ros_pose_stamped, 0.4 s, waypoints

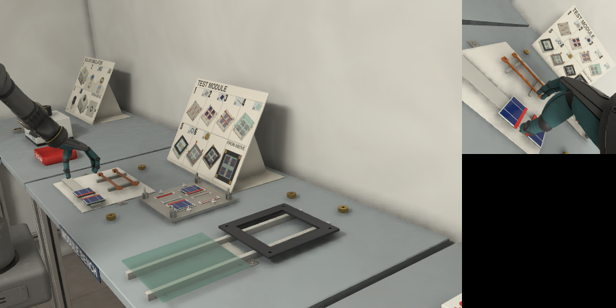R 356 341 84, 0 0 -100, 100 8 0, 62, tips 13 2 105, 18 77 105, 3 77 106. Base. Camera 84 -1159 565, 43 85 -30, 88 -47 -8
pose: {position: {x: 0.3562, y: 0.3414, z: 0.0844}, orientation: {x: -0.679, y: -0.734, z: 0.002, w: 0.000}}
gripper: {position: 0.0624}
thumb: {thumb_x: 0.0125, thumb_y: 0.0018, thumb_z: 0.1046}
index: {index_x: 0.0177, index_y: 0.0772, index_z: 0.1052}
middle: {middle_x: 0.0030, middle_y: 0.0766, middle_z: 0.1057}
base: {forward: 0.0000, left: 0.0000, turn_left: 0.000}

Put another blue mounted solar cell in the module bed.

pose: {position: {x: 0.3560, y: 0.3417, z: 0.0645}, orientation: {x: -0.679, y: -0.734, z: 0.001, w: 0.000}}
gripper: {position: 0.0641}
thumb: {thumb_x: 0.0126, thumb_y: 0.0008, thumb_z: 0.1046}
index: {index_x: 0.0176, index_y: 0.0779, index_z: 0.1051}
middle: {middle_x: 0.0030, middle_y: 0.0772, middle_z: 0.1057}
